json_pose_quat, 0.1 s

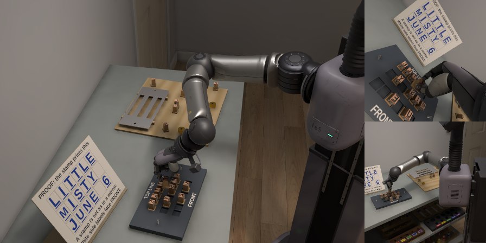R 488 -240 80, 0 0 -100, 63 -78 0, 3, tips 13 28 104, 13 51 105, 5 38 53, -8 36 47. Base. Camera 1001 449 935, -51 -61 -61, -77 64 0
{"arm": {"position": [0.488, -0.240, 0.080], "rotation": [0.001, -0.942, -0.335, 0.001], "gripper": 0.003, "thumb": [0.013, 0.028, 0.104], "index": [0.013, 0.051, 0.105], "middle": [0.005, 0.038, 0.053], "ring": [-0.008, 0.036, 0.047]}, "base": [0.000, 0.000, 0.000]}

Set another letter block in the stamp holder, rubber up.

{"arm": {"position": [0.492, -0.222, 0.061], "rotation": [0.001, -0.956, -0.293, 0.001], "gripper": 0.000, "thumb": [0.014, 0.040, 0.100], "index": [0.015, 0.039, 0.101], "middle": [0.005, 0.037, 0.053], "ring": [-0.008, 0.035, 0.047]}}
